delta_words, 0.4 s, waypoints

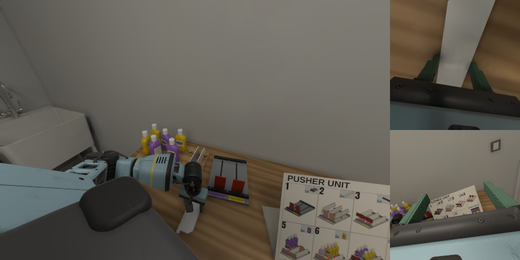R 482 101 -137, 31 8 95, 95 8 -31, 110. L -5 618 362, 2 100 1, -93 1 36, 59. Base. Head 41 31. Camera 1432, 0 52 85, 100 0 0

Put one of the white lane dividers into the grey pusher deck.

R up 1 tipaway 0 L up 25 close 10 B500500500
